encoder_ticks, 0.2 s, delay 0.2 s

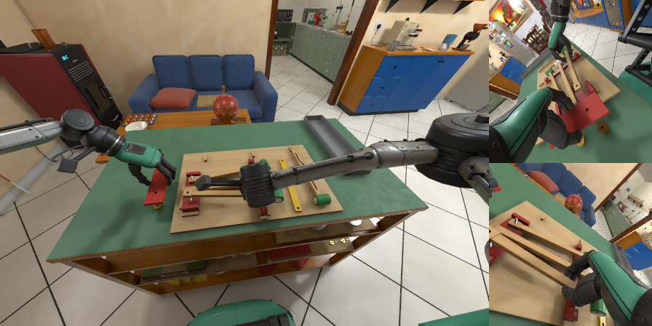R joints 94 40 -103 130 38 -89 104, 428 -66 75, 5 -1 -100, 99 -15 5, 13, tips 15 32 124, 24 59 126, 6 60 125, -10 42 56, -22 42 51. L joints 101 60 -105 94 127 -60 -70, 490 196 91, 0 -2 -100, 0 100 -2, 45, tips 15 -17 125, 23 -77 125, 6 -78 125, -10 -43 56, -22 -42 51. Torso joints 231. Base. Head -8 37. Camera 146 -12 485, 70 -11 -71, -14 -99 2
3121,2501,875,3527,2485,1035,3231,13,15,32,124,24,59,126,6,60,125,-10,42,56,-22,42,51,3202,2729,855,3117,3496,1366,1257,45,15,-17,125,23,-77,125,6,-78,125,-10,-43,56,-22,-42,51,231,0,0,2048,1956,2469

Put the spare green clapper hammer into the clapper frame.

3095,2495,857,3512,2449,1048,3240,1,17,53,117,22,48,122,5,50,121,-10,42,56,-22,42,51,3202,2729,855,3118,3495,1366,1257,31,15,-30,123,23,-71,124,6,-71,124,-10,-43,56,-21,-41,51,231,0,0,2048,1955,2469
